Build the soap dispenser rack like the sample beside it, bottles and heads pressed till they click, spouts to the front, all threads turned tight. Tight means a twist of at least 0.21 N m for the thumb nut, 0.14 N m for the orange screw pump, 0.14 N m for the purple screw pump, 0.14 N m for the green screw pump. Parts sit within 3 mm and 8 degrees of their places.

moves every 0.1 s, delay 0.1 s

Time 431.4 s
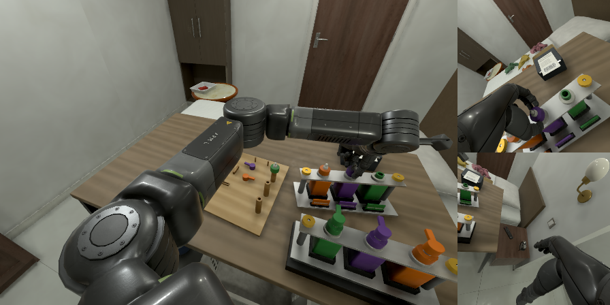C538 R619548212500600500582500558096t515488623i521606624m504606625r487607622l472604602e571511126 L590599355501600500486500401030t515476625i524432626m506431626r490459564l479462558e506552349 E554537

L499500500500499501500t500499499i500501499m500506499
L498501500500536501500t502495499i499503499m500503499e471498517
L497500500499555500500t502491498i499505499m500504498r500500498l500500498
L498500500499557500500i500504500m500502499r500500497
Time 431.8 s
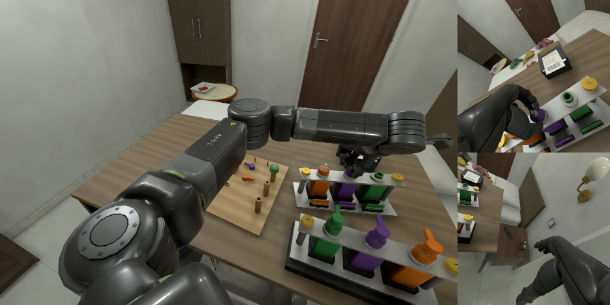C538 R619548213499600500582500558096t515488623i521606624m504606625r487607622l472604602e570511126 L590599356499600500476500403026t516475625i524433625m506435626r490459566l479461559e508552347 E554537

L499500500499558500500t499492498i500505499l501500497e458503517
L499500499499557500500t498492498i499506498m500503498r500500497
L499500499499551499500m500504498r500500497l501499498e474500508
L499500500499547499500r500500497l500500498
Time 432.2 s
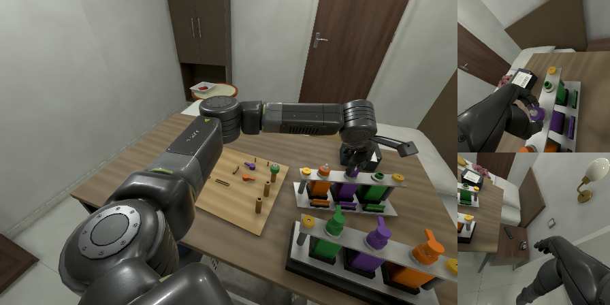C538 R619548212499600500582500558096t515488623i521606624m504606625r487607622l472604602e571511125 L590599355499600500414499449025t515473624i524433626m506433625r490460563l479461556e492553354 E554537

L499499500499545499500r500500497l500500498
L499500500499545500500r500500497l500500498
L499500500499545500500
L499499499499546500500
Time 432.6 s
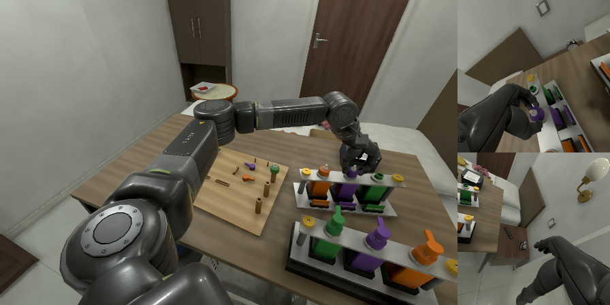C538 R619548213499600500582500558096t515488623i521606624m504606625r487607622l472604602e571511125 L590600355499600501400499510025t515473624i524433625m506433625r491460559l479460553e489555355 E554537

L499499499499547500500i499506499r499499499l500499499
L499499499499525499500t500497500i500503500m500502500r500499500
L498499499500489499500t501500500i500499500m500499500r500500501l500500501
L497499500501462500500t501500500r500501501l500501501
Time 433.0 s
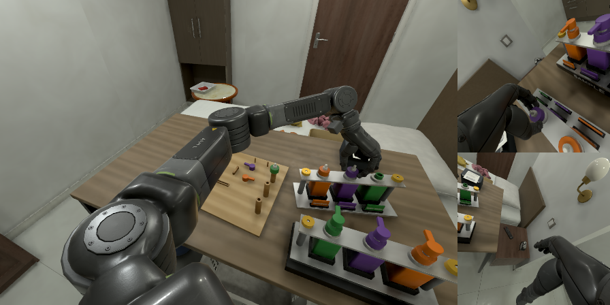C538 R619548213499600500582501558096t515488623i521606624m504606625r487607622l472604602e570511125 L590600355500600500415500552026t514475625i524433626m506434625r490459558l479460552e497559352 E554537

L497499500500454500500t501501500i500497500m500498500
L499499500500455499500t500502500i500498500m500499500
L500500500500455500500t500503500i500498500m500499500
L500499500500455500500
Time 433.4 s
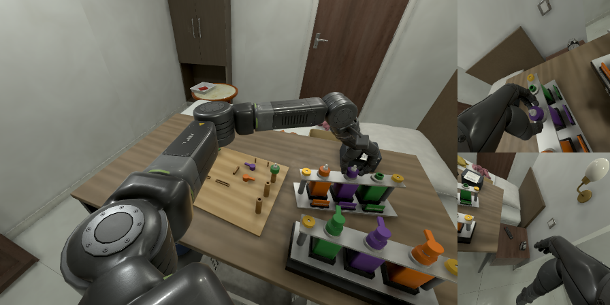C538 R619548213500600500582500558096t515488623i521606624m504606625r487607622l472604602e571511126 L590600355499600500400500492031t515476625i524430626m506430626r490460559l478460554e489556355 E554537

L500499500500453500500m500500499
L500498500500449499500
L500499500501444500500r500500501l501500501
L501499500501442500500r500500503l500500503e542495484
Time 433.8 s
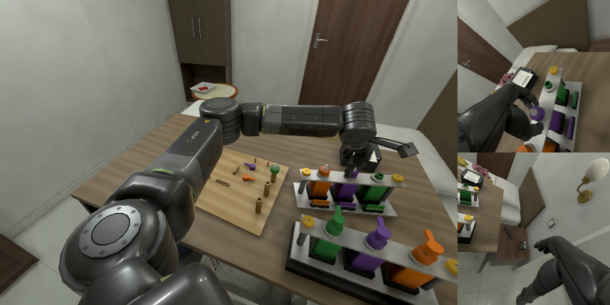C538 R619548213500600500582500558096t515488623i521606624m504606625r487607622l472604602e571511125 L590600355500600500428500431033t515477625i524429626m506430625r490460559l478461554e492554354 E554537

L501499500500441500500t500495500i499505500m501503501r500500507l500500506
L500499501500442500500t500494500i499506500m501504501
L499500500500452501500t500494500i500506500m500505500
L498500500500491501500t501500500i500502500m500506500e509498495
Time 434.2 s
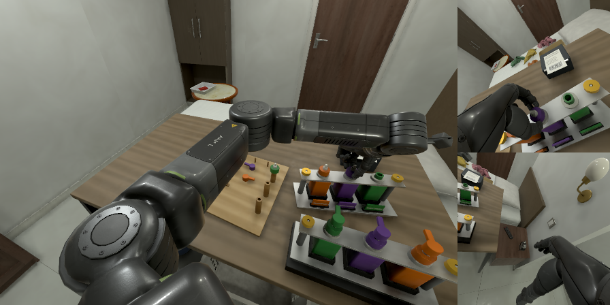C538 R619548213500600500582500558096t515488623i521606624m504606625r487607622l472604602e571511126 L590600356501600500490500400028t514475625i524432626m506432626r490460565l478461559e509553347 E554537

L498500500500532501500t502496499i500503499m500502499
L498500500499553500500t502492498i499505498m500504498r500500498l501500499
L498500500499557500500t500490498m500502499r500500497l501500497e456501521
L499500499499558500500i499505499r500500497
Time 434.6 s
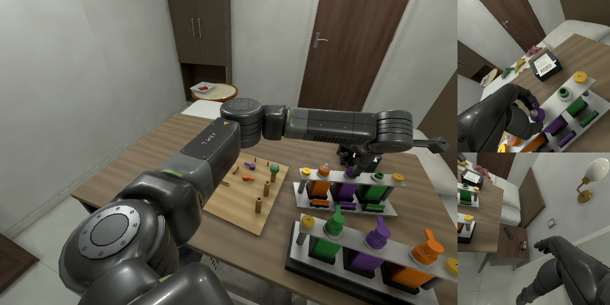C538 R619548213500600500582500558096t515488623i521606624m504606625r487607622l472604602e571511126 L590600355500600500460500409026t515474625i524433626m506434625r490460565l479461559e504553349 E554537

L499499499500557500500i499506499m500503499r500500497l500500497
L499500499500552499500t499492498r500500497e471500509
L499500500499547499500r500500497l500500498
L499499500499545500500m500505498r500500497l501499498
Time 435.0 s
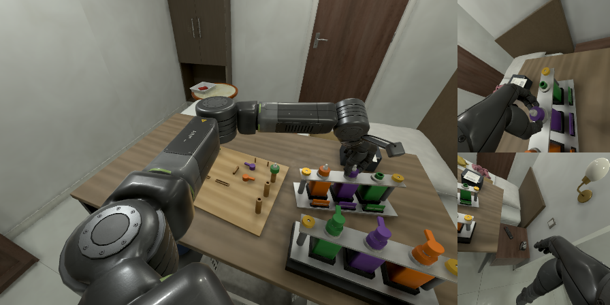C538 R619548212499600500582500558096t515488623i521606624m504606625r487607622l472604602e571511125 L590600355499600501407500462026t514473624i524433626m506433626r490460561l479460556e490553355 E554537

L499499500499545500500
L499499500499545500500t499494499i499505499m500504499r500499499l500500499
L499499499499546500500t500498500i500502500m500501500r500500501
L499499499499547500500t500501500i500499500m500499500l500501501
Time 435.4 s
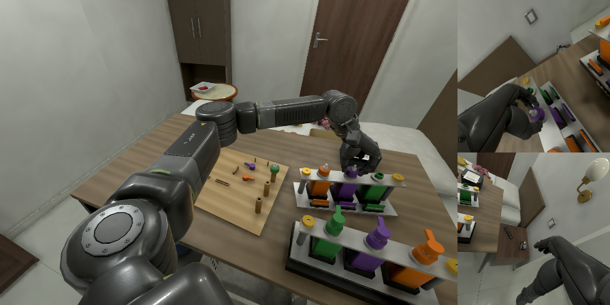C538 R619548212500600500582500558096t515488623i521606624m504606625r487607622l472604602e571511125 L590600355499600501403499524026t514473625i524432626m506433626r490460559l479460554e490556355 E554537

L499499499499538500500i500499500m500499500
L499500499499520499500t500502500i500498500m500498500l500500501
Lt500502500i500497500m500498500
L498499500t500503500i500497500m500497500
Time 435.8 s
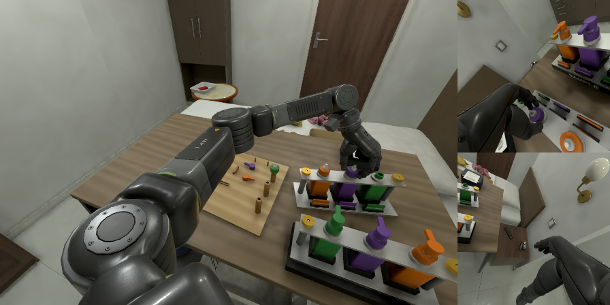C538 R619548212500600500582500558096t515488623i521606624m504606625r487607622l472604602e570511125 L590600355500600500421500562029t514475625i524431626m506431626r490460560l479461555e500559351 E554537

hold
L499499500500497500500t500501500r500500502l500500502
L500499500500481501500r500499503l500500503
L499499501500464501500i500501500m500501500r500499503
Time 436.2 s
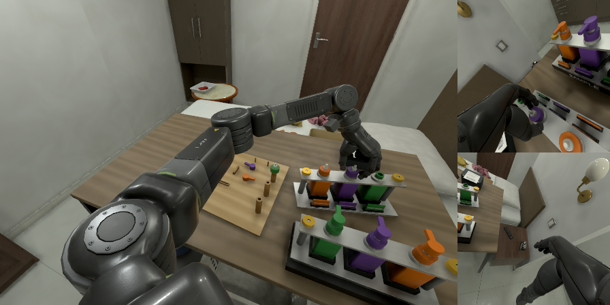C538 R619548212500600500582500558096t515488623i521606624m504606625r487607622l472604602e571511125 L590600355500600500419500559035t514478625i524428626m506428626r490460562l478460556e499559351 E554537

L498498501500455500500i500501499m500501499r500500502
L498498499500454499500r500500502l501500502
L499499498500455499500t501499500e486495504
L500499499500455500500r500500502
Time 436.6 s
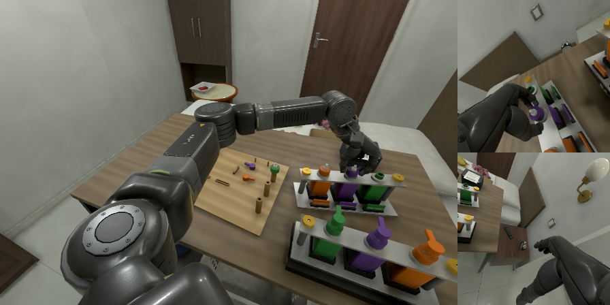C538 R619548212500600500582500558096t515488623i521606624m504606625r487607622l472604602e571511125 L590600355499600500400499502034t514478625i524429625m506429625r491460565l479461559e489557355 E554537

L501499500500454500500
L501499500500451500500
L500500500500447500500
L500499501501443500500
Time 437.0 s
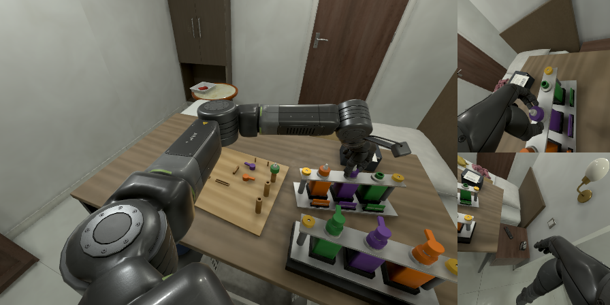C538 R619548212500600500582500558096t515488623i521606624m504606625r487607622l472604602e571511125 L590600355499600499420499440033t515477625i524429625m506429625r491460566l479460559e491555355 E554537

L500499501501442500500
L500499500501442500500t500494499i500504500m500504500
L499499500500442500500e549499473
L498499500500466501500t500498500i500504500m500504500
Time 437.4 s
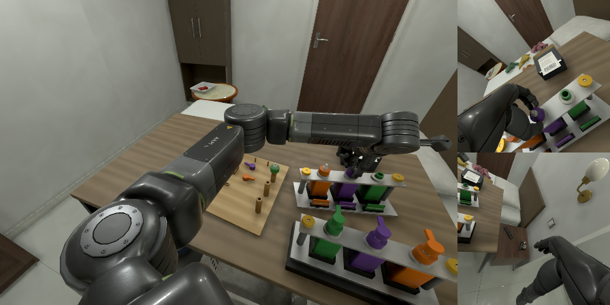C538 R619548212500600500582500558096t515488623i521606624m504606625r487607622l472604602e571511126 L590600355501600500489500401029t515475624i524431625m506431625r491460566l479460559e507555348 E554537

L498499501500509501500t501501500i500505500m500504500
L498500501499543501500t501498500i499501500m500501500
L497500500499555500500t501492498i499502499m500502499r499500498l500500498e456499523
L498500500499557500500t499491498r500500497
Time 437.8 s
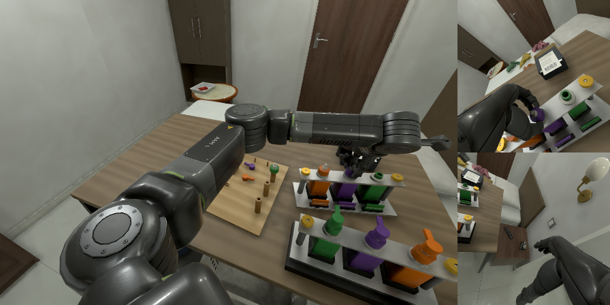C538 R619548213499600500582500558096t515488623i521606624m504606625r487607622l472604602e571511126 L590600356499600500471500404028t516476625i524433626m506433625r491460566l479460559e507555348 E554537

L499500499500558500500t499491498i500504499m500503499r500500497l500500497
L499500500500556500500t498493499r500500497
L499499500499552499500r500500497l501500498e474498508
L499499500499548499500t499494499r500500497l501499498
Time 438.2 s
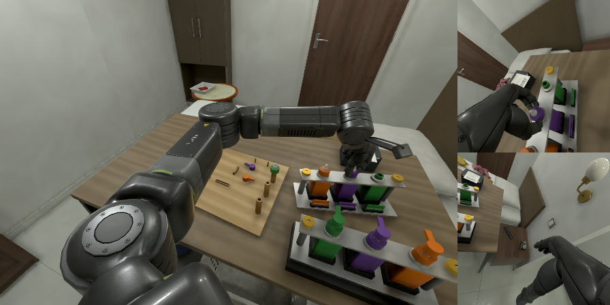C538 R619548213499600500582500558096t515488623i521606624m504606625r487607622l472604602e571511125 L590600355499600501411499454026t515473624i524432625m506433625r490460562l479460556e492556354 E554537

L499499500499545500500
L499499500499545500500i499505499r500499498l500500498
L499500499499546500500
L499500499499547500500r499499498l500499498
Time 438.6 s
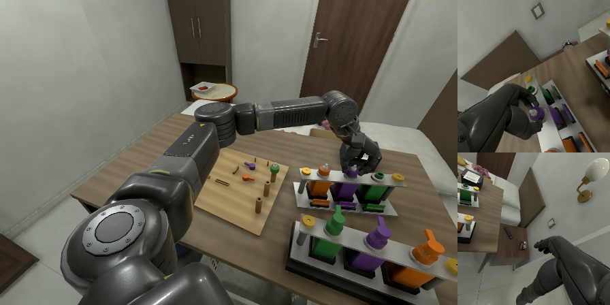C538 R619548212500600500582500558096t515488623i521606624m504606625r487607622l472604602e571511125 L590600355499600501401499516026t515473624i524432625m506432625r491459559l479460554e489557355 E554537

L499499499499541500500t500496499i499504499m500503499l500499499
L499499499499511499500t500499500i500501500m500501500r500500501l500500501
L499499499500476500500t501500500i500499500m500499500e481495506
L498499500500457500500t501500500i500498500m500498500
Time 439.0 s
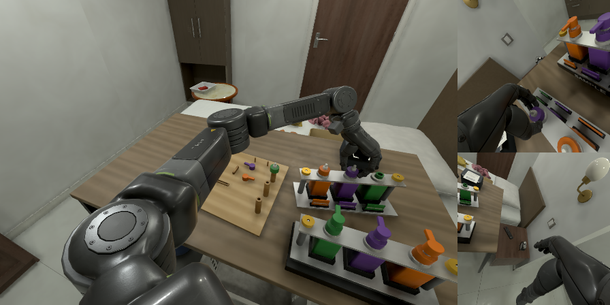C538 R619548212499600500582501558096t515488623i521606624m504606625r487607622l472604602e570511125 L590600355500600500412500548027t514474624i524432625m506433625r490459559l478459553e496560352 E554537

L498499500500454499500t501501500i500497500m500498500
L499499500500455499500t500502500i500497500m500498500
L500499500500454500500t500502500
L501499500500453500500
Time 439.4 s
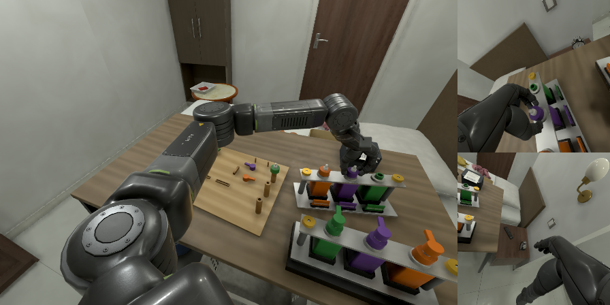C538 R619548213500600500582500558096t515488623i521606624m504606625r487607622l472604602e571511125 L590600355499600500401499486032t514475624i524428625m506429626r490459560l478460554e488556355 E554537

L500499500500449500500t500501500i500501500r500501501l500500501
L500498500500445500500r500500502l500500502
L500498500501443500500t501501500r500500504l500500503
L500499500501442500500t501499500i500501500m500501500r500501505l501501505e544497482
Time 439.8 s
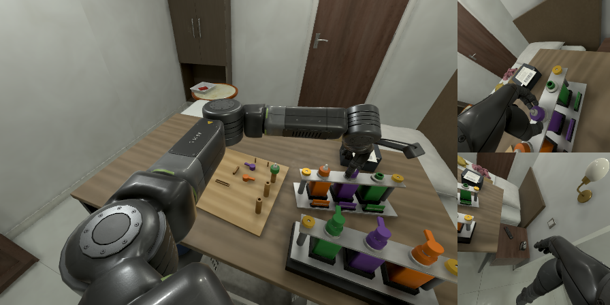C538 R619548213500600500582500558096t515488623i521606624m504606625r487607622l472604602e571511125 L590600355500600499435499424033t514476624i524429625m506429626r490459561l478460555e494554354 E554537

L500500500500442500500t501495500i500505500m500506500r500500504
L500499500500442500500t500495500i500505500
L499499499500469501500t500500499i500505500m500506500
L498500500500513501500t501500500i500506500m500501500e490497506
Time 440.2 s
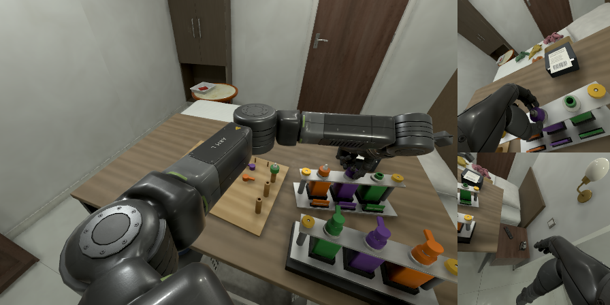C538 R619548213500600500582500558096t515488623i521606624m504606625r487607622l472604602e571511126 L590600355501600500508500400027t514475625i524433626m506433626r490460566l479461560e512554345 E554537

L497500501499546501500t501495499i499502499m500504498
L497500500499557500500t501490499i499503499m500505498r500500497l500500497
L498500499500558500500t499489498e455501520
L499500499500558500500t499491498m500503499r500500497
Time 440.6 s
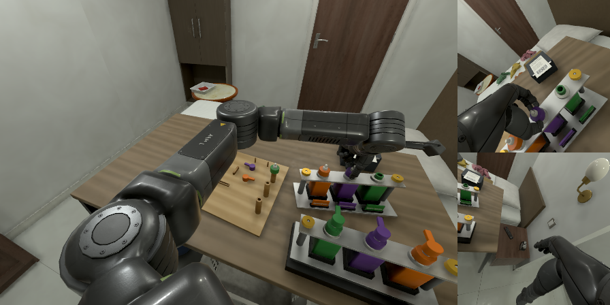C538 R619548213500600500582500558096t515488623i521606624m504606625r487607622l472604602e571511125 L590600355500600500450500413026t516474625i524433626m506434625r491460564l479461558e502554351 E554537

L499499499499555500500t498493498i499505498r499500497l500500498e466500511
L499499500499551500500m500505498l501500498
L499499500499548499500r500500497l501499498
L499499500499546499500r500499497l500499498
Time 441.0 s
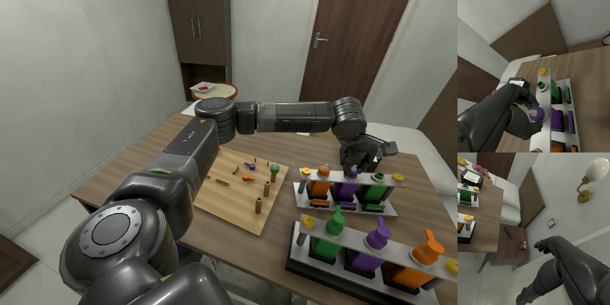C538 R619548212499600500582500558096t515488623i521606624m504606625r487607622l472604602e571511125 L590600355499600501404499471026t515473624i524432625m506433626r490460561l479460555e489554355 E554537

L499499500499545499500
L499499499499545500500r500499498l500499498e517507495
L499499500499547500500
L499499499499539500500t500496499i500504499m500504499
